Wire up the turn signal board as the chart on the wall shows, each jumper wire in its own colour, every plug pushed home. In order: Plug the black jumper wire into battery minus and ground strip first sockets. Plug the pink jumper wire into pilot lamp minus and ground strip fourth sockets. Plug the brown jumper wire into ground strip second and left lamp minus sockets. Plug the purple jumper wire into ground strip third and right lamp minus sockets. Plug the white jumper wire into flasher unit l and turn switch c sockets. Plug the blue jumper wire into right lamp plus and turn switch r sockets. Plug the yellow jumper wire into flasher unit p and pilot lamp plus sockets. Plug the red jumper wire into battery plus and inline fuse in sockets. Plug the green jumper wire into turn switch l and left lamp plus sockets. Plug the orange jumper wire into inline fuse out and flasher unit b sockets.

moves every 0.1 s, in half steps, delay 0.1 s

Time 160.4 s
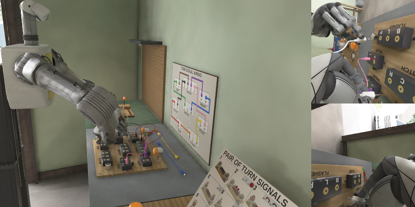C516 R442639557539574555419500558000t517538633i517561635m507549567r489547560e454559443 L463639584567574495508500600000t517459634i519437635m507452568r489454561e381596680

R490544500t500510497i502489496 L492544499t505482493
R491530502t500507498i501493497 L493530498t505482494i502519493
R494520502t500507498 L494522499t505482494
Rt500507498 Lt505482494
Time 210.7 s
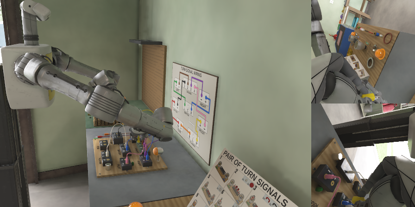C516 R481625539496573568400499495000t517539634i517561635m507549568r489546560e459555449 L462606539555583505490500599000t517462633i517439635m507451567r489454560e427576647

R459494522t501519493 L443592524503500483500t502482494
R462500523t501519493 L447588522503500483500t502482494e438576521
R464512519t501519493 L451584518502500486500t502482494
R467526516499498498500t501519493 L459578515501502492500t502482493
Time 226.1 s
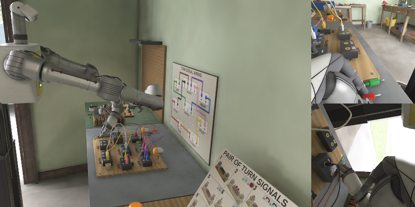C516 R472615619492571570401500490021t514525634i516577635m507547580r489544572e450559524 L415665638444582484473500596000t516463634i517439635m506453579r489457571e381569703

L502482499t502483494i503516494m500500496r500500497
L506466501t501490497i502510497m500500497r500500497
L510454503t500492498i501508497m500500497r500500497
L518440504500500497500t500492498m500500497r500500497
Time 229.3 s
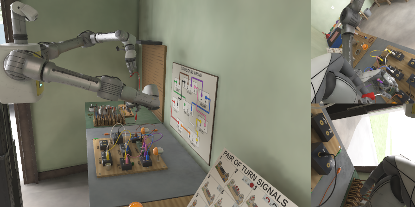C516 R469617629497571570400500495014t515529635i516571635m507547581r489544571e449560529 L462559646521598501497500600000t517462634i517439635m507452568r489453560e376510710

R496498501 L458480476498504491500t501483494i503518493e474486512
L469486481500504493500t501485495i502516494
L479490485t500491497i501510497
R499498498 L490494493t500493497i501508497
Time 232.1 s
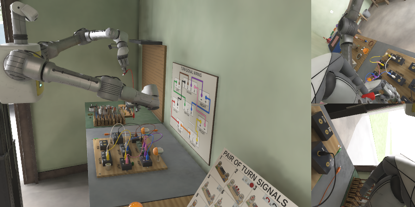C516 R469617629497571571400500496014t515529635i516571635m507547581r489544571e449560529 L455556642525597500499500600001t516462634i518439635m507452568r489453560e370507713

R495516516501504502500
R496526525503504500500
R498530531
R496530532500502500500
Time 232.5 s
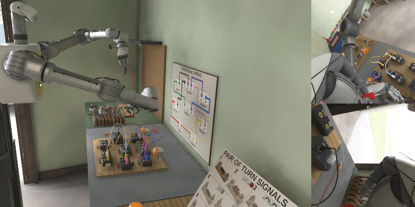C516 R468622635498570571400499498014t515529635i516571635m507547581r489544571e447564535 L455556642525597500499500600001t517462634i518439635m507452568r489453560e370507713

R495526526500502500500
R495520521
R497514512t501505500i500497500
R496508508t501506500i500496500
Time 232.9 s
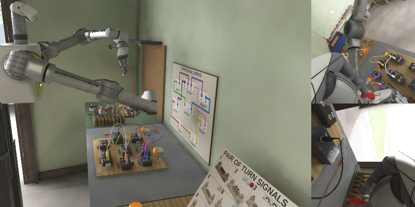C516 R468627640498570571400499498012t515530635i516570635m507547581r489544571e444568543 L455556643525597500499500600001t517462634i518439635m507452568r489453560e370507713

R497504502t501506500i500496500
Rt501505500i501495500
Rt501505500i501495500
Rt501505500i501495500
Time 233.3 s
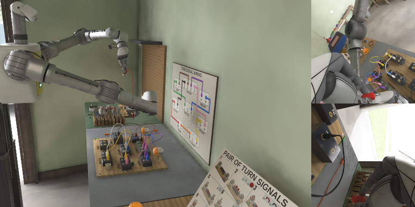C516 R468628641498570571400499499002t516537635i517565636m507547581r489544571e443568544 L455556642526597500499500600001t517462634i518439635m507452568r489453560e370507713

Rt501505500i500495500
Rt501506498i501494498m500500499
R498498497t501513495i502487495m500500497r500500497
Rt502520492i503481492m500500496
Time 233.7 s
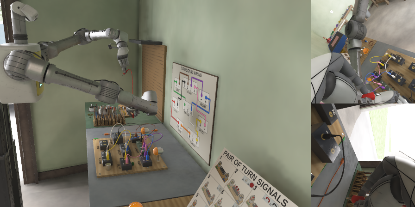C516 R468628641499570571400499499000t517539635i517563635m507547579r489544571e443568544 L455556642526597500499500600001t517462634i518439635m507452568r489453560e370507713

Rt502519492r500500497
R494496492500502500500t502520492i503481492m500500497r500500497 L498504494500500497500
R487494485500504500500t502520493m500500497r500500497 L497514492499500496500
R478488477500508500500t502519493m500500497r500500497 L493532488500500493500
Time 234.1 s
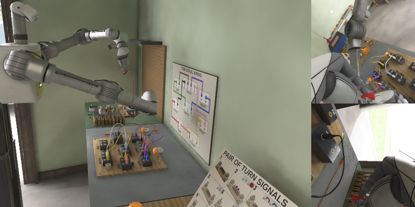C516 R467628640500570571400499500000t517540634i517562635m507547575r489544566e444568541 L455557642527596500499500600001t517462634i518439635m507452568r489453560e370508713

R467482465500512500500t502520493m500500497r500501497 L493550483500502490500
R456474453498516501500t502520493m500500497r500501497 L489572478501502484500
R444470444497520500500t502520493m500500497r500501497 L489590475500502480500e495536511
R437468437497524500500t501520493m500500497 L487604472499502478500t501490497i501509497
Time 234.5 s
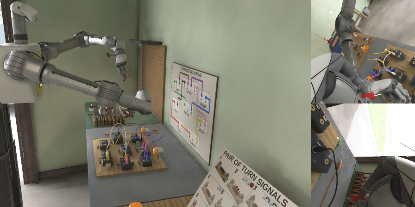C516 R460624632508571570401500512000t517540634i517562635m507548572r489545562e448565521 L454571638536593500500500600001t517462634i518439635m507452568r489453560e368514715

R433466432498526501500t501520493m500500497r500501498 L484610472501504477500t501488496i501511496
R433466432500526503500t501520493m500501497 L484612472501504477500t501486496i502513496
R431466434498524501500t501520492r500501499 L486612471499504476500t501485495i502515495
R433466435497524502500t501520492 L486614471498504477500t501483494i503517494
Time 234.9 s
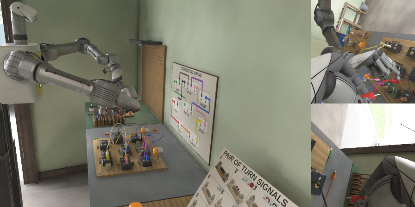C516 R446617618522572566405501531000t517540634i517562635m507548568r489546561e448557499 L452594633550586499502500600000t517461634i517438636m507452568r489453560e368527717

R434466437497524502500t501520492 L483614470498504477500t502482493i504519492
R439474441497522502500t501520493 L484608472499502478500t501482493
R444486447498520501500t501520493 L485600476500502480500t501482493
R454504457500516503500t501520493 L487590482500502483500t502482493
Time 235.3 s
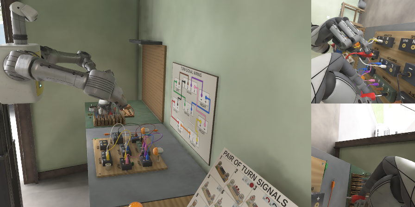C516 R434612606532574560411501546000t517540634i517562635m507549568r489546560e446545486 L450616627562579497505500600000t517461633i521439636m507452568r489453560e366554717

R465524469500512503500t501520492 L488576487499500486500t502482493
R476544481498506501500t501520492 L488562491t502482493
R485560489t501520492 L489550495499500496500t502484495i499516494
R491570494t501519493 L489542498t502486496i499514495
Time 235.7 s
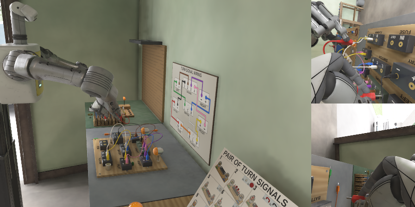C516 R429620601535574557414500551000t517540634i517562635m507549568r489546560e445547484 L448630626567574496505500600000t517461633i520439636m507452567r489453560e360570715

R492574496t501519493 L488538497t502492498i499508497
R490574497t501520493 L489536498t502493498
R490572497t501520493 L487536499
R492566499t501520493 L489534498
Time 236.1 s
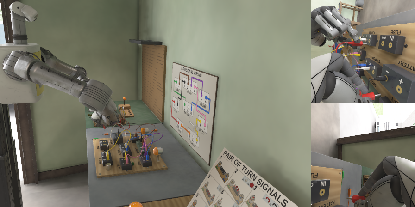C516 R428636601534574557414500551000t517540634i517562635m507549568r489546560e442561484 L446638625567574496505500600001t517462634i518438636m507452568r489453560e358576713

R493556498t501520492 L489530498
R493544498t501520492 L492522499
R496530498t501520492 L493514498
R497516500t501519492 L496508498
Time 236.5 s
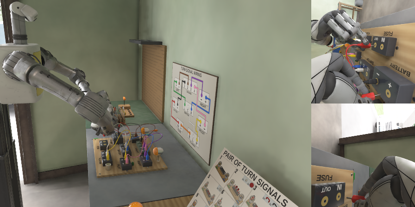C516 R427646601534574557414500551000t517540634i517562635m507549568r489546560e439571484 L444643625567574496505501600001t517462634i518438636m507452568r489453560e356579712

R497506500t501519493
R499500498500502500500t501520493
Rt501520493
Rt501520493
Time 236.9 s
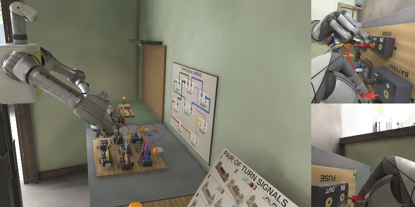C516 R427647601535574557415500552000t517540634i517562635m507549568r489546560e439571484 L444644625567574496505500600001t517462634i518438636m507452568r489453560e356580712

Rt501520493
Rt501520492
R498498501t500520492 L498498501
Rt500520492
Rt500520493
Rt500520493
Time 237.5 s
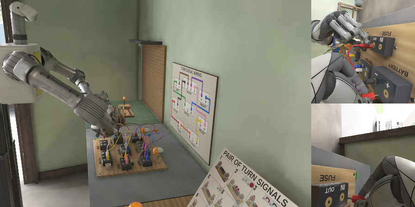C516 R427647601535574557415500552000t517540634i517562635m507549568r489546560e439571485 L444644626567574496505501600001t517462634i518438636m507452568r489453560e356580712

Rt500520493
Rt500519493i503482493 L497500500
R497502500t500517494i503484494 L497504502497500500500t502493498i501507498
R497508500501500502500t500516494i503485494 L496508505493500500500t502494498m500500501r500501501
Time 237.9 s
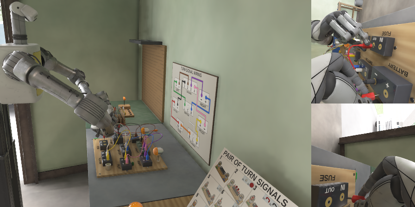C516 R427647601535574557415500552000t517540634i517562635m507549568r489546560e439572485 L444644626567574496505501600001t517462634i518438636m507452568r489453560e355580712

R498510501t500515495i503485495 L497508502491500502500i500506498
R497508500501500502500t499514495i502486495 L496506501493500500500t501495498m500500502
R497506500t499514495 L497508500r500500501
R499508498t499513495 L497510500
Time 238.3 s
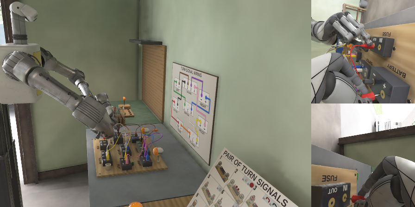C516 R427649601534574558414499552000t517540634i517562635m507549568r489546560e437575484 L444646626567574492505506600001t517462634i517438636m507452569r489454561e354580712

R499508498t499513495i502487495 L499508498m500500501r500501501
Rt499513495 Li501505499r500501501
R497502500t499513496 L496500498
Rt499513496 L492500499t501495499m500500501r500500501
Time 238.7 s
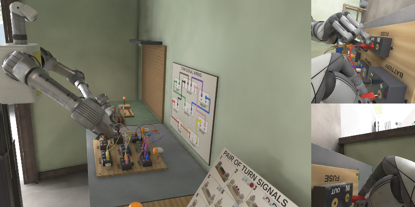C516 R427651601534574558414498552000t517539634i517562635m507549568r489546560e436576484 L444647626567574492505506600001t517462633i517438636m507452570r489455562e354581712

R498500497t499513496 L490500500
R496500495t499514496i502488496 L490502500t501495499i501507498
R496502498t499514496 L492504499t501493498i501508497
R497504500t499514496 L494504499t501494499i501507498m500500499r500499499
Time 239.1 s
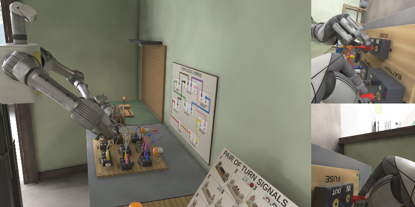C516 R427651601534574558414498552000t517539634i517562635m507549568r489546560e436577484 L442648626567574492505506600001t517462634i517438636m507452571r489455563e353581712

R499502498t499513496 Li501506498r500500499
Rt499513496 L497500500t501495499i500505499
Rt499513496 Lt501494498i501506498m500500501r500500501
Rt499513496 Lt501493498i501508498r500500501
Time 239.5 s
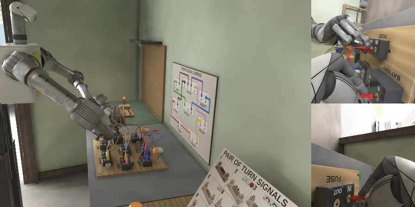C516 R427651601534574558414499552000t517539634i517562635m507549568r489546560e436577483 L442648626567574492505506600001t516462634i517438636m507452570r489454562e352582712

Rt499513495 Lt501492498i501509497m500500499r500500499
Rt499513495 Lt501495499i501506498
Rt499513496 Lm500500499r500500499
Rt499513496 Li501505498m500500501r500500501
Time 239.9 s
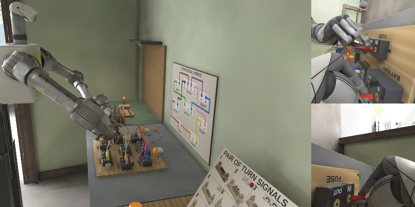C516 R427651601534574558414499552000t517539634i517562635m507549568r489546560e436577483 L442648626567574492505506600001t516463634i517439636m507452570r489454562e352582712

Rt499513496 Lt501494498
Rt499514495i502486495
R497500500t501523490i504477490m500500501r500500501 L499500498t502489497i502510497
R499502498t502533485i506469484 L499502498t502485495i502515495m500500499r500500499
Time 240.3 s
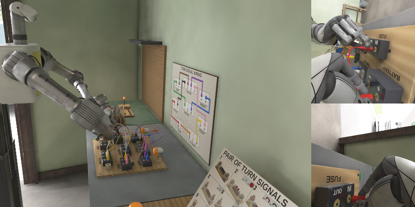C516 R427652601534574558414498552000t517540634i517562635m507549568r489546560e436577484 L442648626567574492505506600001t517462634i517438636m507452571r489454563e352582712

R499506498t502532485i506468484 L499506498t502485495m500500498
R499508498t502531485m500500499r500500499 L500510500t502482493i503519492r500499498
R499512498t502531485 L500512500t502479491i504522490
R500514500t502531485 L502512499t503476490i505525488m500500499
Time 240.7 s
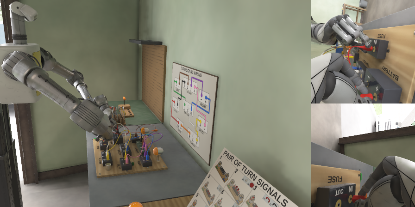C516 R427653601534574558414498552000t517541634i518562635m507549568r489546560e435578483 L442649626567574492505506600000t517461633i518439636m507452569r489454561e353582712

R500516500t502531485i506468483 L502516499t503473488i504528486
R500518500t502531485 L503520500t503471487i503532484
R500518500t502531485 L503520500t504470486
R500518500t502532485 L503520500t504470486
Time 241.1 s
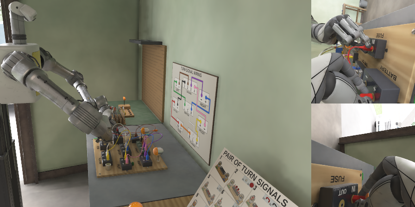C516 R427654601534574558414499552000t517540634i517561635m507549568r489546560e434580484 L442651626567574492505506600000t517461633i518439635m507452568r489453561e353583711

R500518500t504532485i506469485 L503516500t504470486i506531484
Rt504533485 Lt503470486i506532483
Rt504533485 Lt503470486
Rt504533485i506470484 Lt503470486
Rt503530487i505472486 Lt503473488i506529486
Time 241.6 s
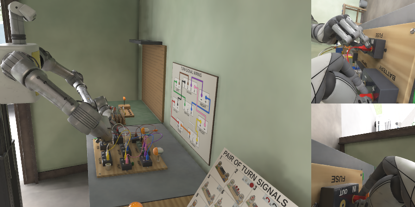C516 R427655601534574558414498552000t517540634i517561635m507548568r489546560e434581484 L442651626567574492505506600000t517461633i517439635m507452568r489453561e353583711

R500510500t501514495i502487495 L503510500t501487496i502514495
R500504500t500500499i499500500 L503504500t500501500i501500500
R500502500t500499500i500501500 Li500499500
L503502500
R496492495i500500499 L496492498t500501500i500500499
